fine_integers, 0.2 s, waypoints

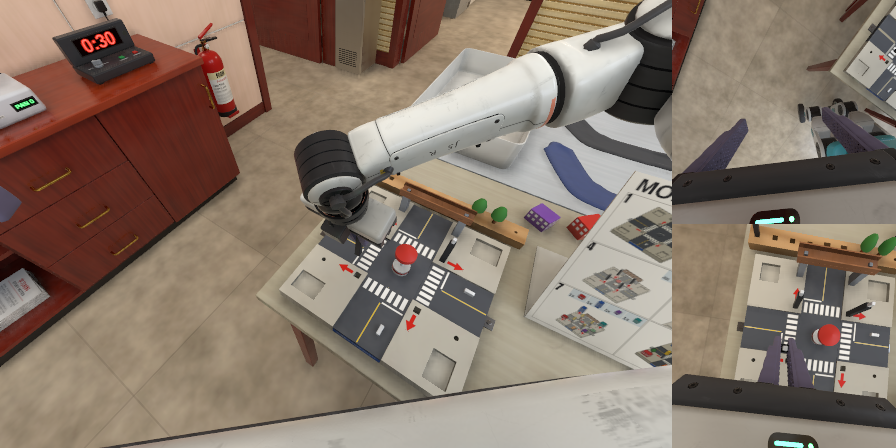R 433 -94 914, 29 -25 -92, -66 -76 0, 11. L 340 334 1163, 0 0 -100, 0 -100 0, 128. Base. Camera 143 -10 1346, 60 -8 -80, -13 -99 0
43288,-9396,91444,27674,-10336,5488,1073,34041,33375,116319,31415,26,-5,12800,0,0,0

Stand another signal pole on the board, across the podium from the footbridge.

40151,-8788,90647,27649,-10344,5344,0,34051,33379,116316,31416,26,7,12800,-7,-1,0
